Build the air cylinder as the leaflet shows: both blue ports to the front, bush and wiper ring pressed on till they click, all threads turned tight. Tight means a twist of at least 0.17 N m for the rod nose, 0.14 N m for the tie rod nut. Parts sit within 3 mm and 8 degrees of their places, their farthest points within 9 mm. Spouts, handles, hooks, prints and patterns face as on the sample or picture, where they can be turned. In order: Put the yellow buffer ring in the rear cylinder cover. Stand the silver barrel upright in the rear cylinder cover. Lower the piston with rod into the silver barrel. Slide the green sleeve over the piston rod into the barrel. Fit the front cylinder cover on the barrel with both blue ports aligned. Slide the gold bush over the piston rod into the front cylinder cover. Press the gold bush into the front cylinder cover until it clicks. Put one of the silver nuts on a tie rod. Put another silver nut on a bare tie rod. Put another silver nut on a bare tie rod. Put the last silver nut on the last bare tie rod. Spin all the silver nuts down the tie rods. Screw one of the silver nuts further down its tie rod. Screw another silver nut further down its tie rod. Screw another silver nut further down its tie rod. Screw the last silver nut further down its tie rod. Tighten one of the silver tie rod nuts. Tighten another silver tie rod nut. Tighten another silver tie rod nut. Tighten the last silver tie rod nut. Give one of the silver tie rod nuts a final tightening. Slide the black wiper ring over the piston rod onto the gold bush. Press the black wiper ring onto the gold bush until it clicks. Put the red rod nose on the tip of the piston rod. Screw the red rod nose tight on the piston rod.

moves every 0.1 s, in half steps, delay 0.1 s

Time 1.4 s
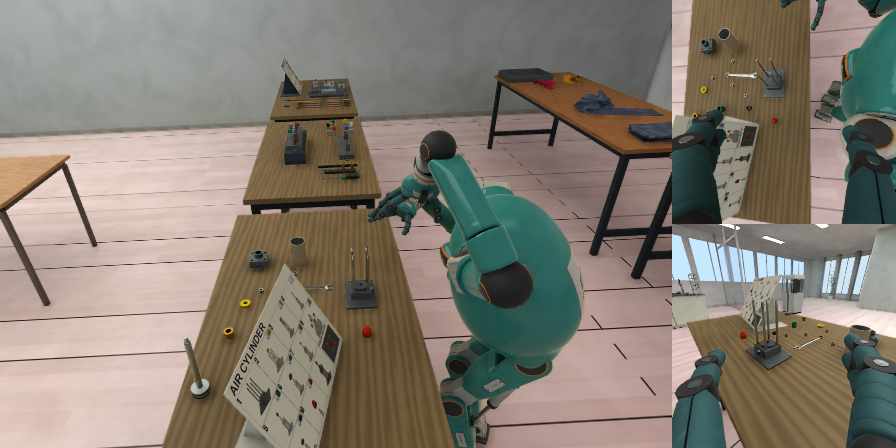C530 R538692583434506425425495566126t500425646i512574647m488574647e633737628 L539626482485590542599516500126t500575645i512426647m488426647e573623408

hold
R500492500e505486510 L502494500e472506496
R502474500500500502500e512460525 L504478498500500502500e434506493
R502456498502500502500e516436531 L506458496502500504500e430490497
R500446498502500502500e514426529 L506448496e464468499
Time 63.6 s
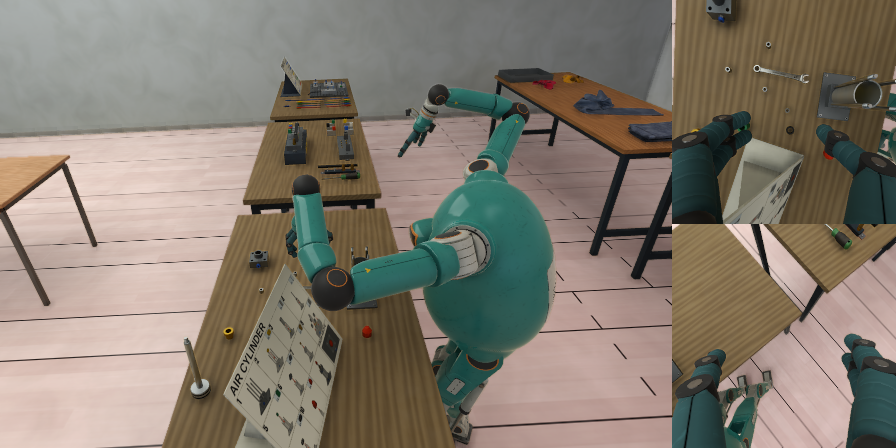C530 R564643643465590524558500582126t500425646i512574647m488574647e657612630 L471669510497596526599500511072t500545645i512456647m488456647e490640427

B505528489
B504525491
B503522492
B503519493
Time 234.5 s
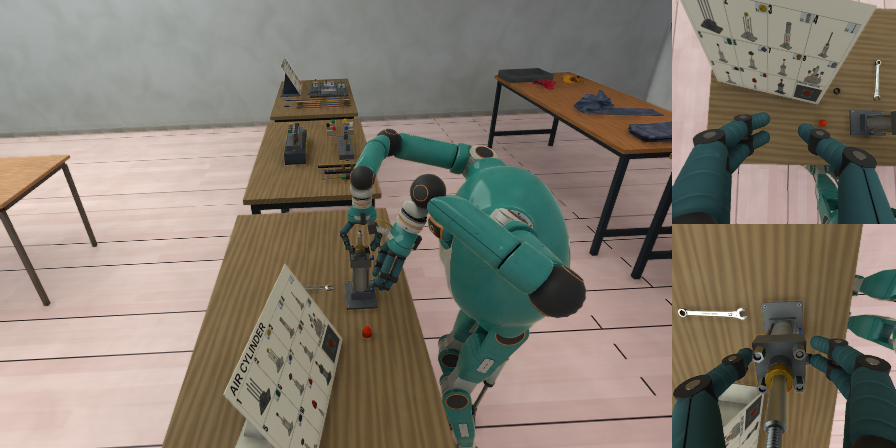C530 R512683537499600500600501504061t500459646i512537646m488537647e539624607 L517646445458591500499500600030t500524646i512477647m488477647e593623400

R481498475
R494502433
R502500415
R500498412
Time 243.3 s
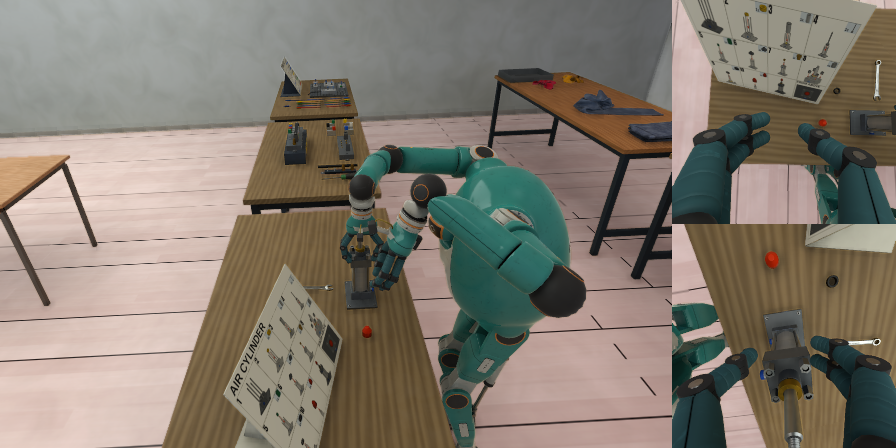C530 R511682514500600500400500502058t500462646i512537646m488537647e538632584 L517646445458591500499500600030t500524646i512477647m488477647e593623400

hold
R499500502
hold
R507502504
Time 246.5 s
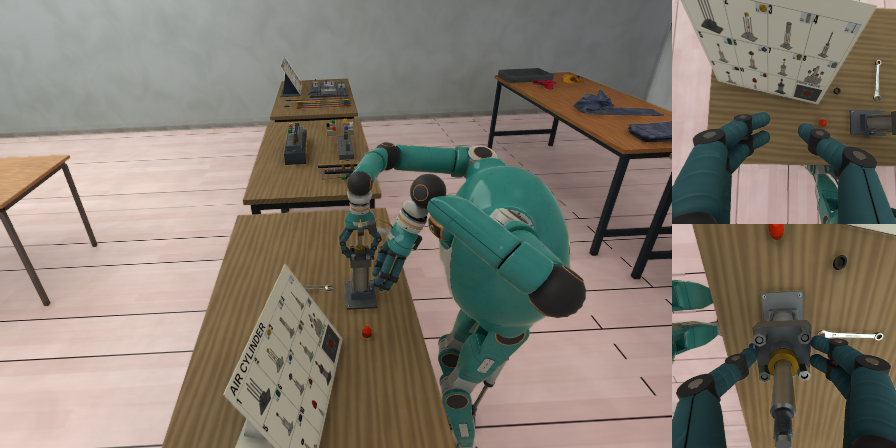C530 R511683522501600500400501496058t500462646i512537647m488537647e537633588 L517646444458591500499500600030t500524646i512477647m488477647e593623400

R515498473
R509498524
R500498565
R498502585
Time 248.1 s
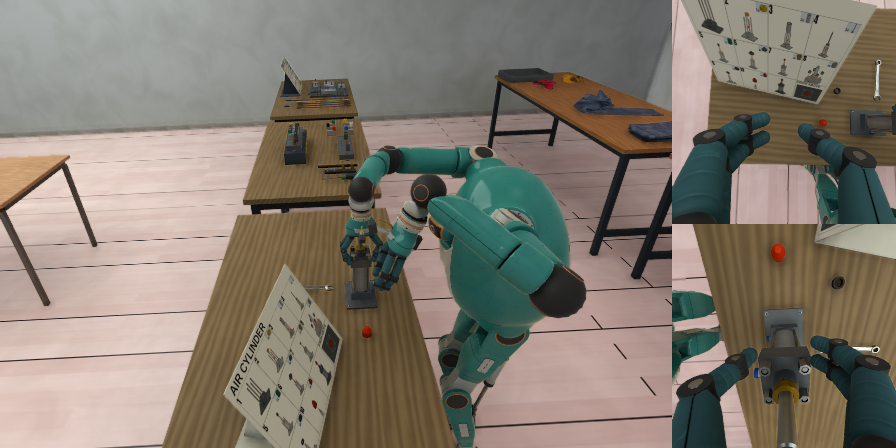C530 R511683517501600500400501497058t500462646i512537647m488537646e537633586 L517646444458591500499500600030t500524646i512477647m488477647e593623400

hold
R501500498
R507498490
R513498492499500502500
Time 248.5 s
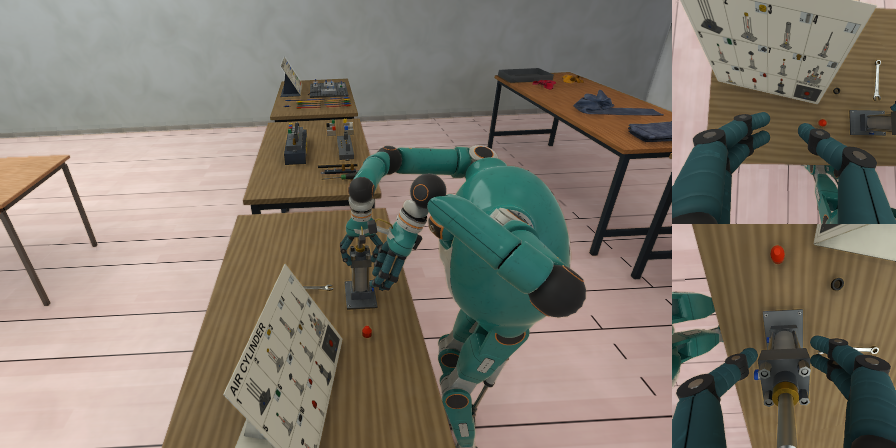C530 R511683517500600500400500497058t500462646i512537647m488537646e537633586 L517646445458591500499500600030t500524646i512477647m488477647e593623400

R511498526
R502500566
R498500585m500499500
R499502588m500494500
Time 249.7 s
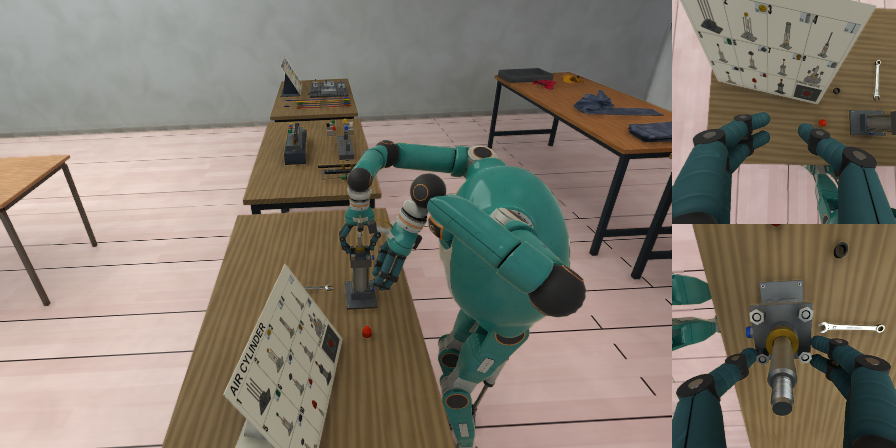C530 R510683530500600499400500496058t500462646i512537647m488537647e537633600 L517646445458591500499500600030t500524646i512477647m488477647e593623400

R511500432
R513500473
R507498523
R502498566
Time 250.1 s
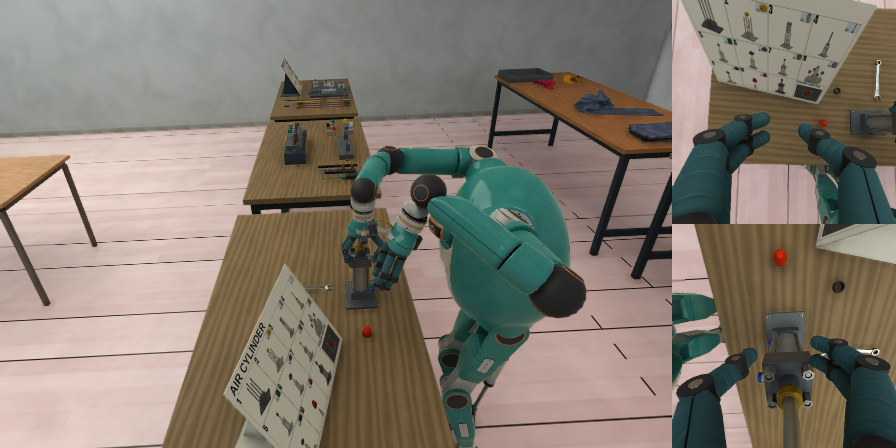C530 R513683516500600500400500496058t500462646i512537647m488537647e537632588 L517646444458591500499500600030t500524646i512477647m488477647e593623400

R498500585
R499502588
R501502590
R500500580
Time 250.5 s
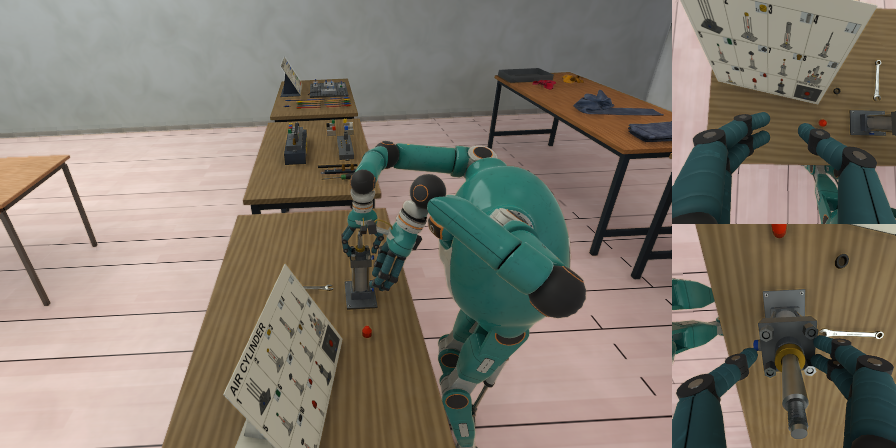C530 R512683531499600499400499496061t500462646i512539647m488541647e537633602 L517646444458591500499500600030t500524646i512477647m488477647e593623400

R492500544
R489502496
R490502444
R498500407
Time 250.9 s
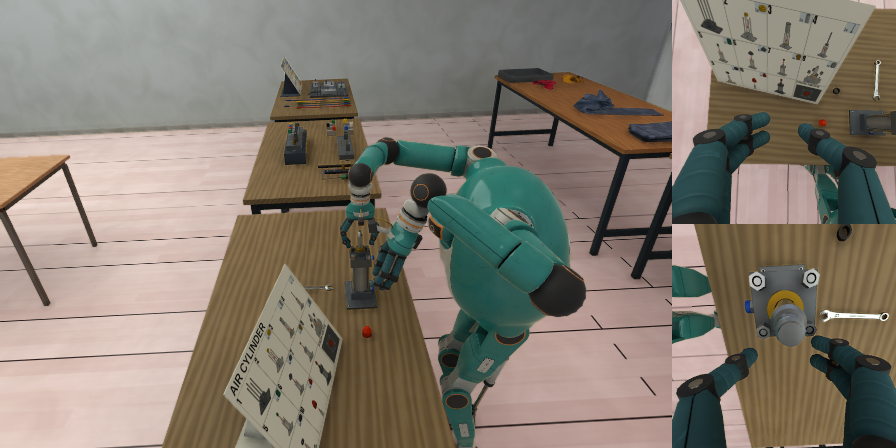C530 R511683540500600499400500496058t500462646i512537647m488537647e538634609 L517645445458591500499500600030t500524646i512477647m488477647e593623400

R502498394
R504498403
R504500440
R502502480
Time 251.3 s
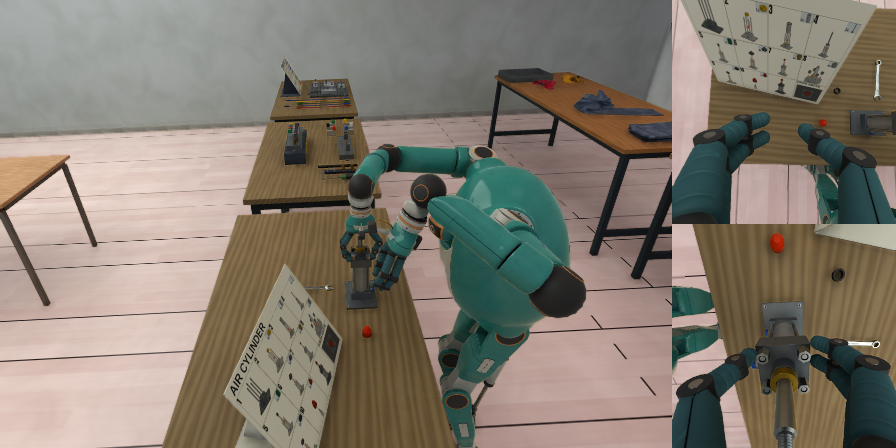C530 R511683519500600500400500496058t500461646i512537647m488537647e537633589 L517646444458591500499500600030t500524646i512477647m488477647e593623400

R498500499
hold
R500496500t500504500i500496500m500496500
R500480500500492500500t500512500i500488500m500488500
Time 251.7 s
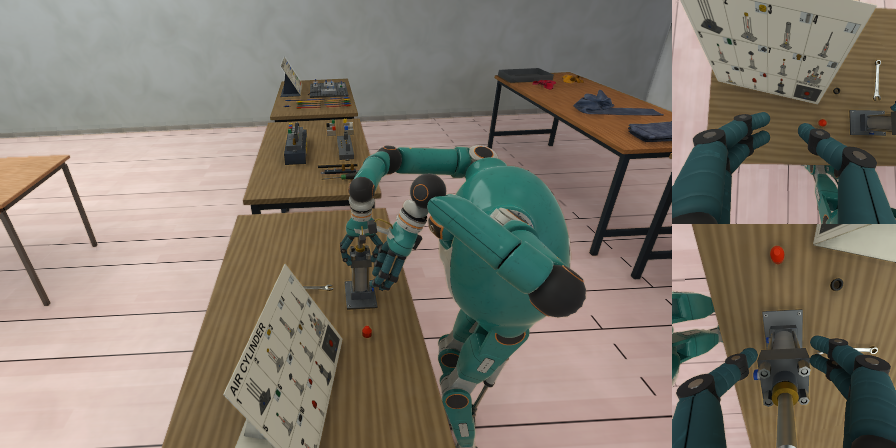C530 R511683517500600500400500496058t500462646i512537647m488537647e537633587 L517646445458591500499500600030t500524646i512477647m488477647e593623400

R499460502499484502500t500512500i500488500m500488500
R498438506498474506500t500512500i500488500m500488500
R499420510494468511500t500504499i500497499m500497499
R496412518491462520500t500515495i500489497m500489497
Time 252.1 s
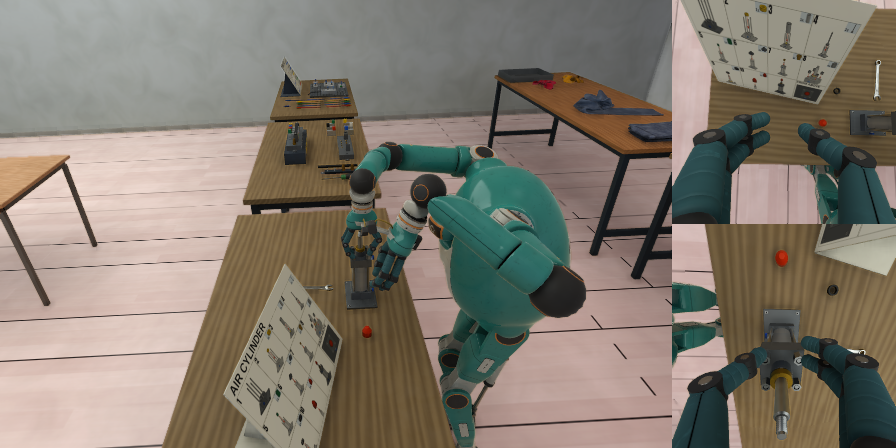C530 R511675517498600499401498485035t500474646i512525647m488525647e538628587 L517646445458591500499500600030t500524646i512477647m488477647e593623400

R493416527490460526500t500503500i500497500m500497500
R485432541494464519500t500512496i500490497m500490497
R481452548501468509500t500498502i500500501m500500501
R479478546509472499500t500506498i500495499m500495499
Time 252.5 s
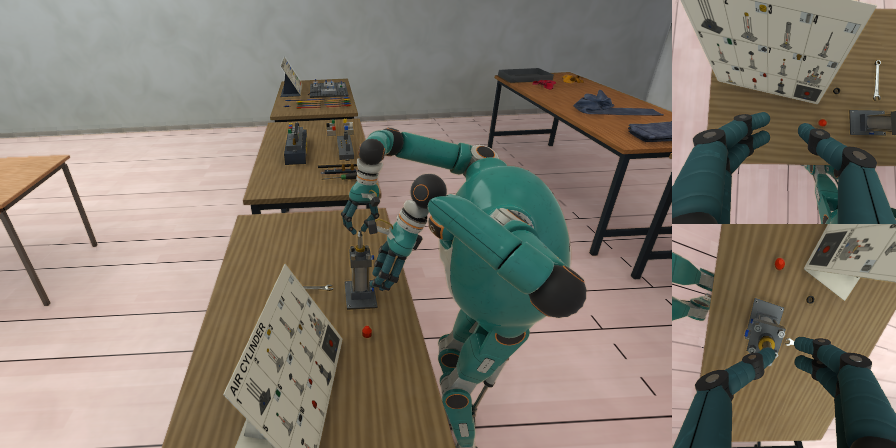C530 R509657523483598490411481459019t500482644i512518645m488518645e540620598 L517645445458591500499500600030t500524646i512477647m488477647e593623400

R482502538513474493500t500514495i500489497m500489497
R487528529514472488500t500496501i500502501m500502501
R488546524514468481500t500492503i500505502m500505502
R490566518514464483500
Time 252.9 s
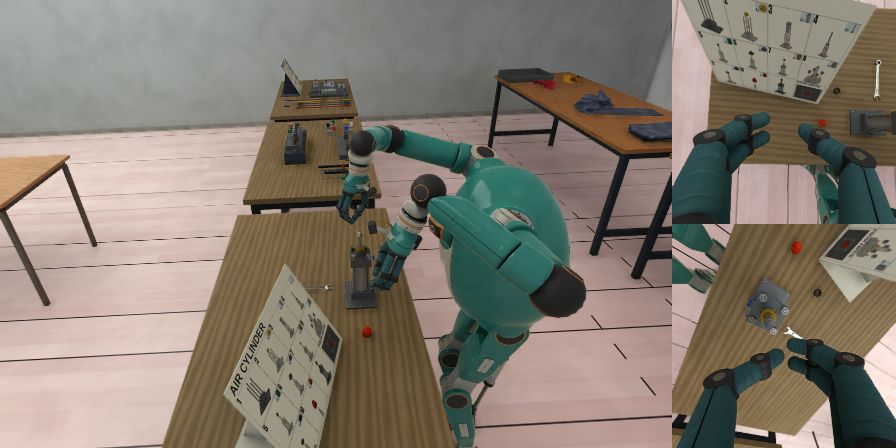C530 R505657532489599494422488439002t500492641i512511644m488511644e540620601 L517646445458591500499500600030t500524646i512477647m488477647e593623400

R492578512511464487500t500495502
R496570507506470494500
R499550502501480498500
R500526500500488500500
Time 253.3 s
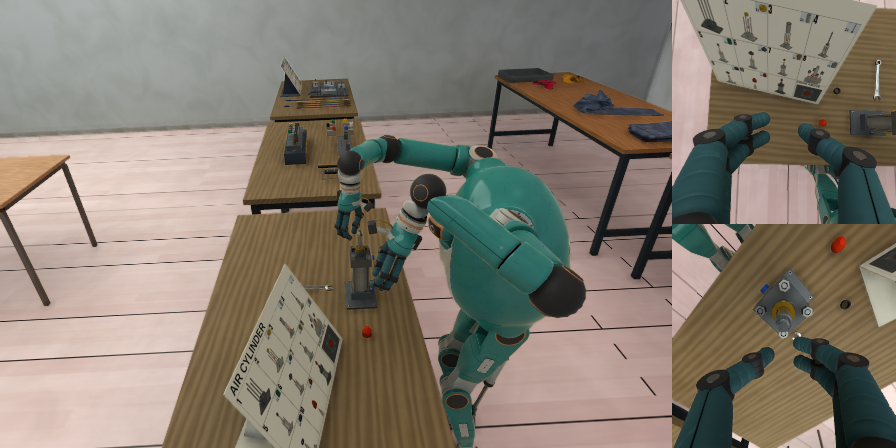C530 R503672535500600500439500421020t500481645i512518646m488518646e538628600 L517646445458591500499500600030t500524646i512477647m488477647e593623400

hold
R500500500
hold
R500502500
R500514500500502500500
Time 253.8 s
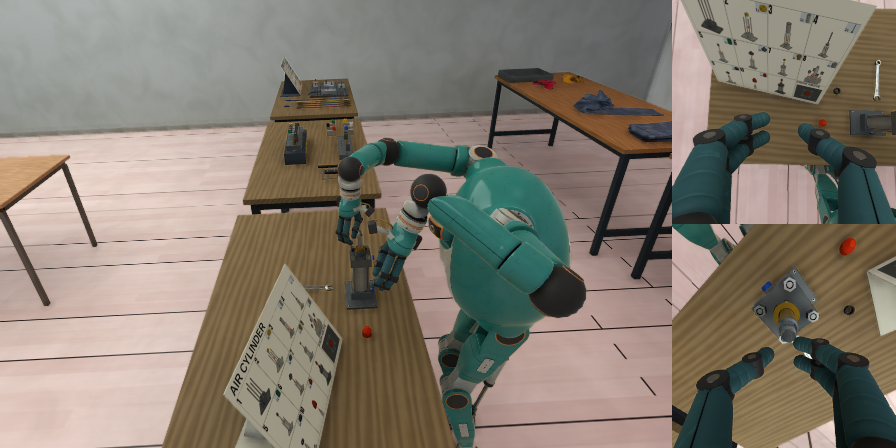C530 R503675535500600500443500418021t500480645i512518646m488518646e538630600 L517646445458591500499500600030t500524646i512477647m488477647e593623400

R503528499
R503534499
R500530500
R500522500
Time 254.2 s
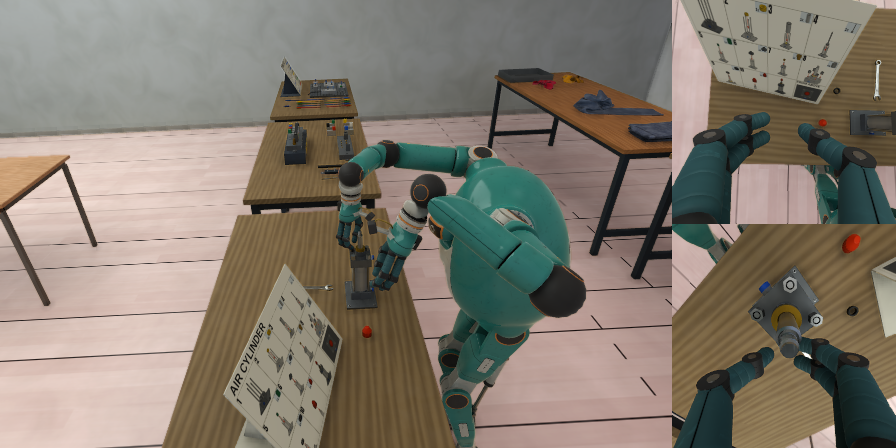C530 R504680535500600500443500418021t500480645i512518646m488518646e537633601 L517646445458591500499500600030t500524646i512477647m488477647e593623400

R500516500
hold
R500504500
hold
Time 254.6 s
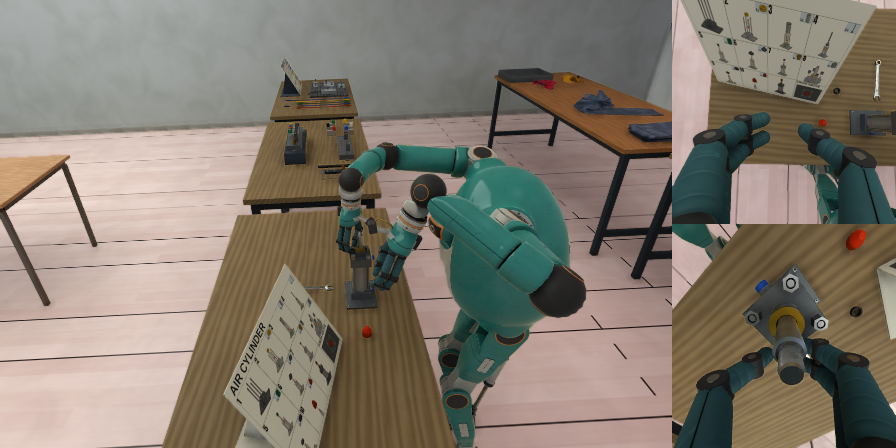C530 R504684535499600500443500418021t500480645i512518646m488518646e537635601 L517646445458591500499500600030t500524646i512477647m488477647e593623400

hold
R502498501t500505500i500497501m500496500
R502494501
Rt500505500i500496500m500495500
Rt500505500i500495500m500495500
Rt500505500i500495500m500495500
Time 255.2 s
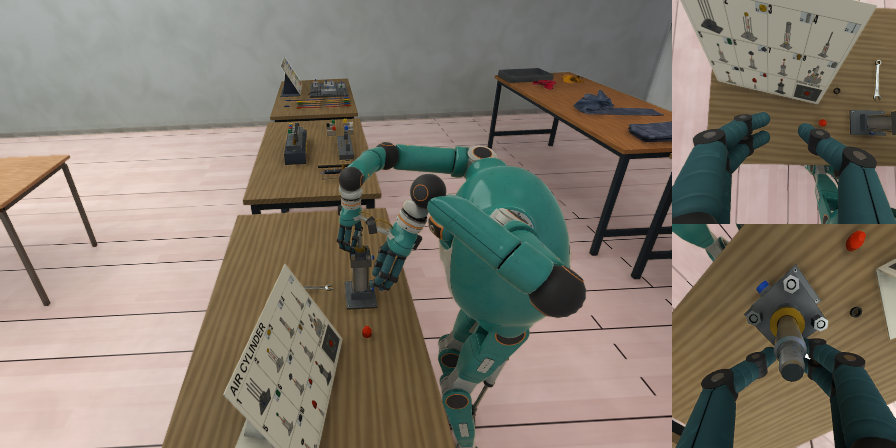C530 R504683535500600500443500418013t500485645i512515647m488515646e537635601 L517646445458591500499500600030t500524646i512477647m488477647e593623400

Rt500501500i500495500m500495500
Rt500499500i500499500m500495500
Rm500495500
Rm500495500
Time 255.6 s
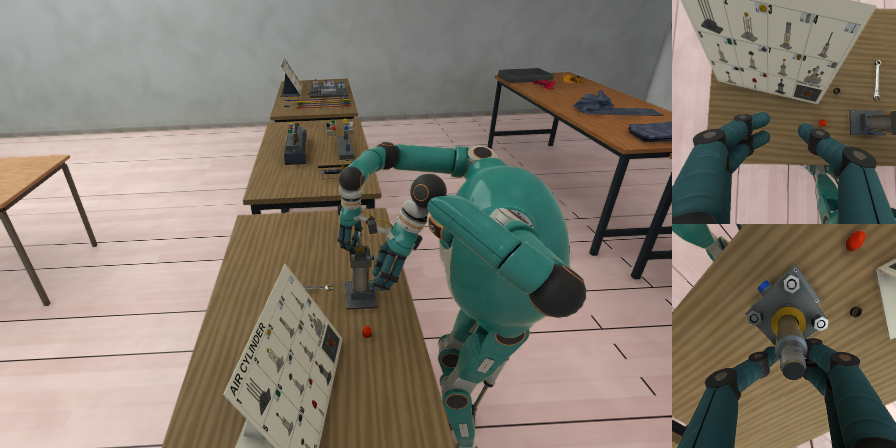C530 R504683535500600500443500418008t500486646i512513647m488508647e537635601 L517646445458591500499500600030t500524646i512477647m488477647e593623400

Rt500511495i500491496m500494497
Rt500518492i500486494m500491495
Rm500492495
Rt500516493i500485494m500494497
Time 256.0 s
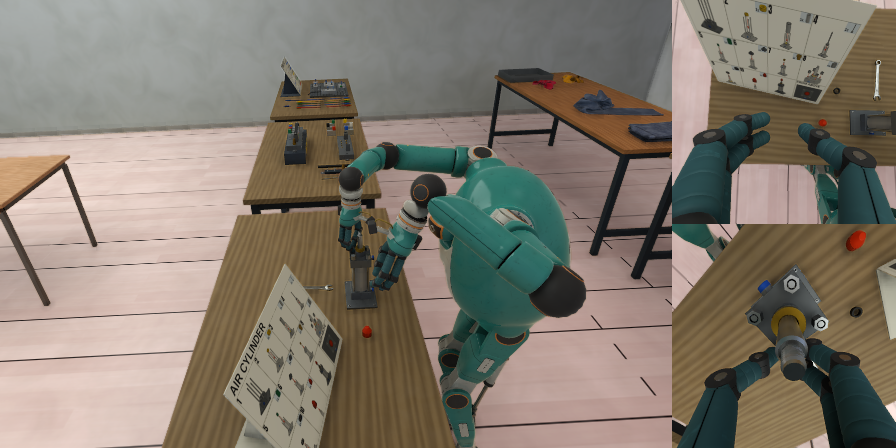C530 R504683535500600500443500418001t500488645i512511647m488502644e537635601 L517646445458591500499500600030t500524646i512477647m488477647e593623400

R498498499498502499500t500518491i500482493m500494497
R498498499498516499500t500521489i500479491m500492496
R500500500501530498500t500524486i500477488m500491494
R500500500500536500500t500527484i500474487m500489494
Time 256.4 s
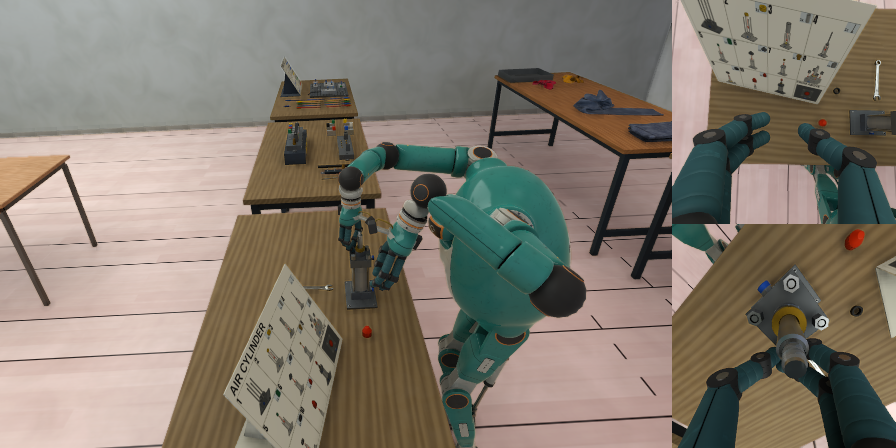C530 R504683535500600500437500423000t500490645i512512647m488497642e537635601 L517645445458591500499500600030t500524646i512477647m488477647e593623400

R500498500500536500500t500529481i500472485m500488492
R500498500500536500500
R500498500500538500500i500471485m500488493
R500498500500536500500t500528482i500471484m500489493
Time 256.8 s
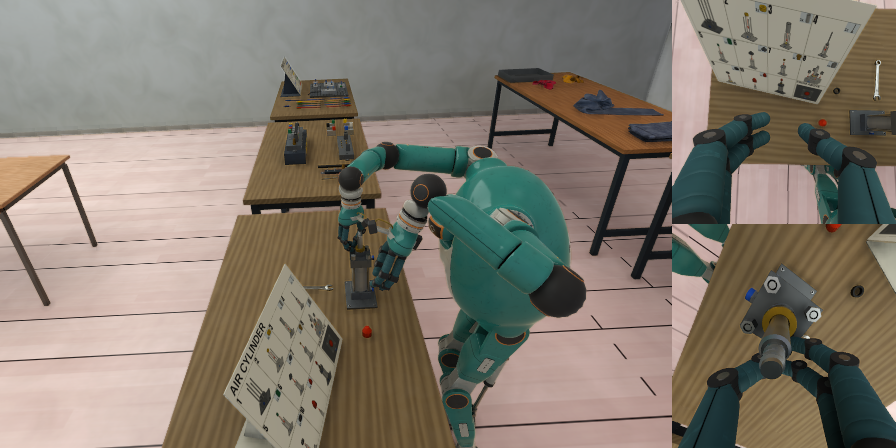C530 R504683535501600500420501440000t500491644i512512647m488495641e537635602 L517646445458591500499500600030t500524646i512477647m488477647e593623400

R500498500500536500500
R500498500500536500500
R502498501499538502500
R502498501499538502500
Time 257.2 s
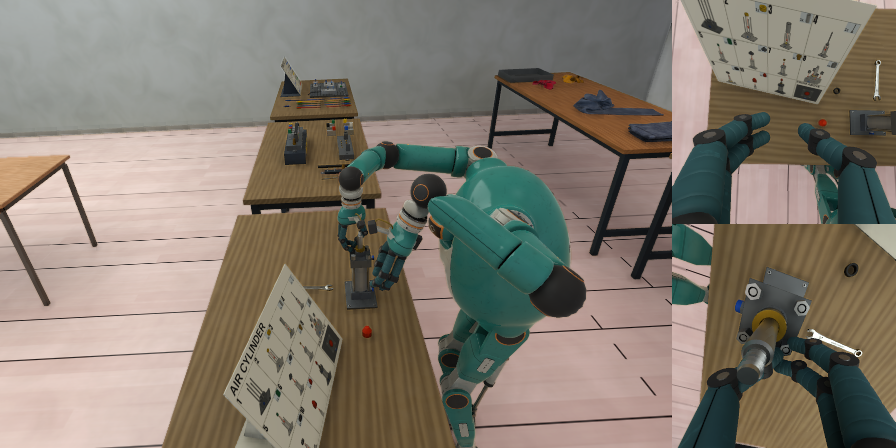C530 R505683535501600500407501464000t500491644i512512647m488495641e537634602 L517645445458591500499500600030t500524646i512477647m488477647e593623400

R502500501500536500500t500526484i500472485m500491494
R502498501500536500500t500521489i500476488m500495497
R502498501500536500500t500515493i500481491m500499499
R502500501500536500500t500511495i500483493m500501501
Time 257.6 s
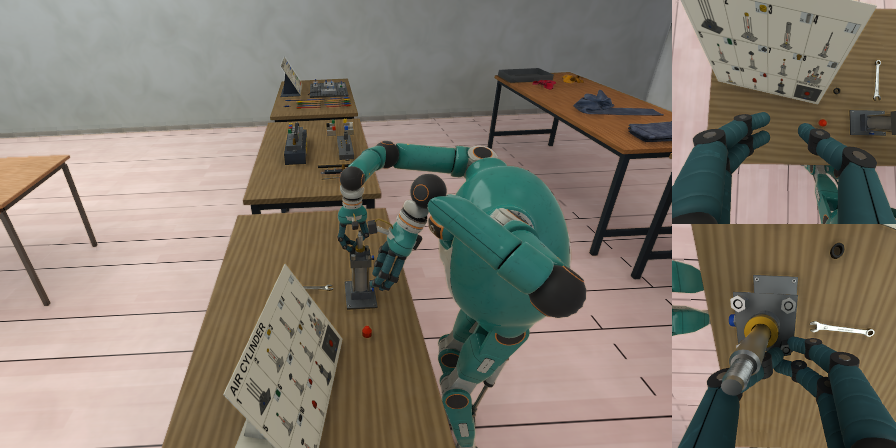C530 R505683535500600500400500491000t500491644i512512647m488495641e537634603 L517646444458591500499500600030t500524646i512477647m488477647e593623400

R502500501500534500500t500515493i500481491m500498499
R502500501501522498500t500519490i500478489m500495497
Rt500522488i500475488m500492496
Rt500524486i500473486m500490494
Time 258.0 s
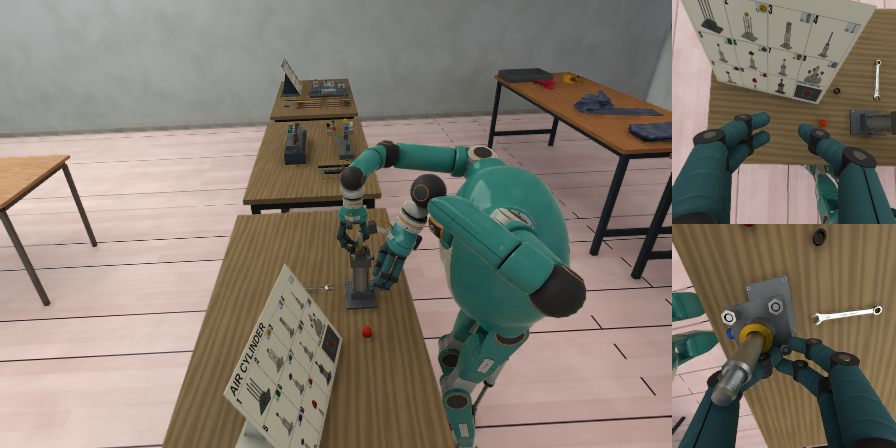C530 R505683535501600500401501514000t500491644i512512647m488497641e537634602 L517646444458591500499500600030t500524646i512477647m488477647e593623400

Rt500527484i500471484m500489493
Rt500522488i500476489m500491495
R500498500t500507497i500491497m500497499
Rt500499500i500501500m500501500
Rt500497500i500502500m500503500
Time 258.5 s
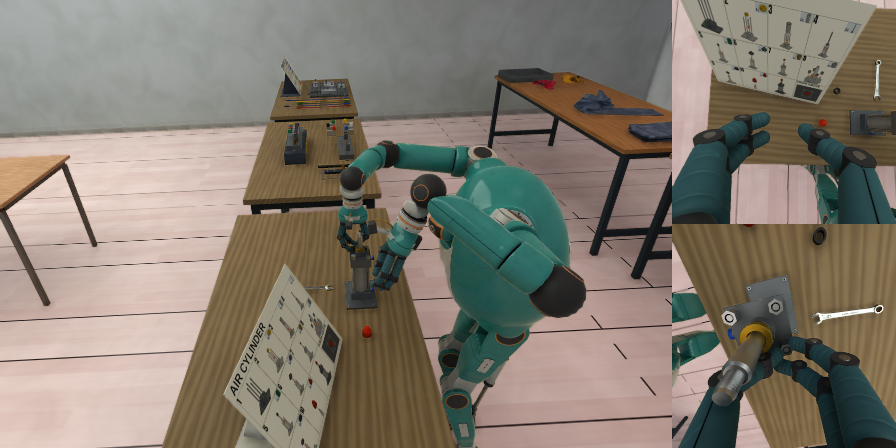C530 R505683535501600500401501514000t500490645i512513648m488496641e537634602 L517646445458591500499500600030t500524646i512477647m488477647e593623400

R500498500t500497499i500503499m500504500
Rt500496499i500503499m500505500
R500496500t500494500i500506499m500515503
R500482500t500494501m500516504
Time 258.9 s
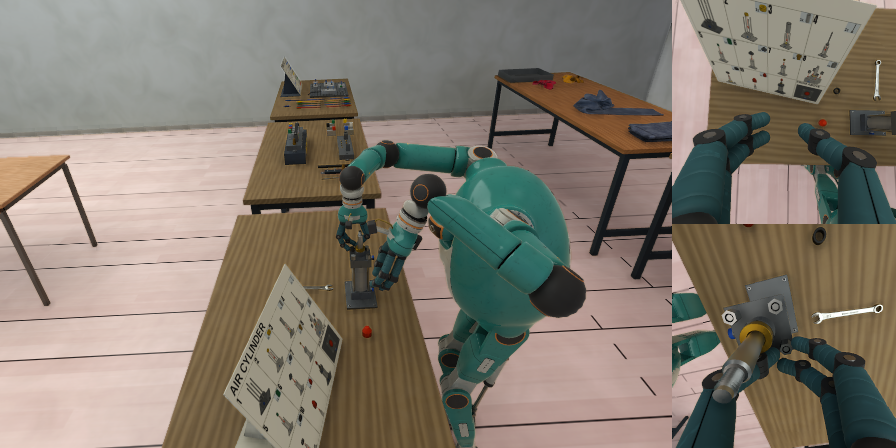C530 R505683535501600500401501514005t500486644i512517647m488500641e537633602 L517646445458591500499500600030t500524646i512477647m488477647e593623400

R500468500i500502500m500515504
R506468500499506502500i500499500m500509503
R515478500499512502500m500505502
R525490500500520500500m500503501
